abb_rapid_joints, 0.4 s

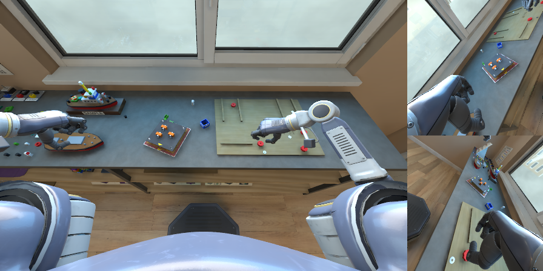R joints 78 59 -84 96 92 -78 -60, 417 -254 96, 1 3 -100, 28 96 3, 13, tips 18 28 106, 18 67 107, 6 43 74, -10 40 66, -22 39 60. L joints 102 64 -59 106 92 -94 -31, 344 420 232, 0 -1 -100, -88 48 0, 21, tips 17 -22 107, 17 -72 108, 6 -43 74, -10 -40 66, -21 -39 60. Torso joints 564. Base. Head 0 57. Camera 102 0 632, 54 0 -84, 0 -100 0
T_ROB_R: MoveAbsJ [77.8,58.5,-83.9,96.3,92.1,-78.4,-60.1], vmax, fine, tool0;
T_ROB_R: g_MoveTo 12.6;
T_ROB_R: Set_thumb [17.7,27.6,106.1];
T_ROB_R: Set_index [17.5,66.9,107.4];
T_ROB_R: Set_middle [6.3,43.4,74.1];
T_ROB_R: Set_ring [-9.8,39.9,66.1];
T_ROB_R: Set_little [-21.5,39.4,59.8];
T_ROB_L: MoveAbsJ [102.1,64.0,-58.9,106.2,91.7,-93.7,-30.9], vmax, fine, tool0;
T_ROB_L: g_MoveTo 20.5;
T_ROB_L: Set_thumb [17.0,-22.2,106.6];
T_ROB_L: Set_index [16.7,-72.0,107.5];
T_ROB_L: Set_middle [6.1,-43.4,74.2];
T_ROB_L: Set_ring [-9.7,-40.2,66.3];
T_ROB_L: Set_little [-21.4,-39.1,59.7];
Set_torso [564.0];
Set_base [0.0,0.0,0.0];
Set_head [0.0,57.3];

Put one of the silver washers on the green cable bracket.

T_ROB_R: MoveAbsJ [82.7,55.2,-87.4,89.1,91.2,-78.7,-72.8], vmax, fine, tool0;
T_ROB_R: g_MoveTo 12.3;
T_ROB_R: Set_thumb [17.8,27.7,106.1];
T_ROB_R: Set_index [17.5,67.1,107.3];
T_ROB_R: Set_middle [6.3,43.5,74.2];
T_ROB_R: Set_ring [-9.8,39.9,66.2];
T_ROB_R: Set_little [-21.4,39.4,59.9];
T_ROB_L: MoveAbsJ [102.0,64.1,-58.9,106.2,91.7,-93.7,-30.8], vmax, fine, tool0;
T_ROB_L: g_MoveTo 20.6;
T_ROB_L: Set_thumb [17.3,-22.5,106.7];
T_ROB_L: Set_index [16.7,-72.1,107.6];
T_ROB_L: Set_middle [6.1,-43.2,74.7];
T_ROB_L: Set_ring [-9.8,-40.5,66.7];
T_ROB_L: Set_little [-21.1,-38.4,58.9];
Set_base [0.1,0.1,0.0];
